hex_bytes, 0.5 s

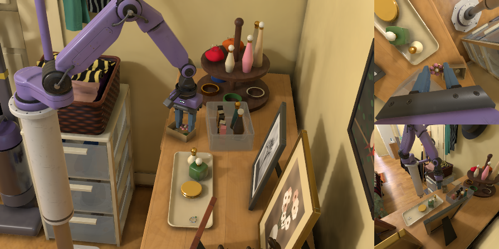R 18 950 1254, 0 100 -1, -89 0 46, 35. Camera 1062, 2 60 80, 100 -2 0

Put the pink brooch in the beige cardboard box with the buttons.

495A709B57FA7F39A1AEA
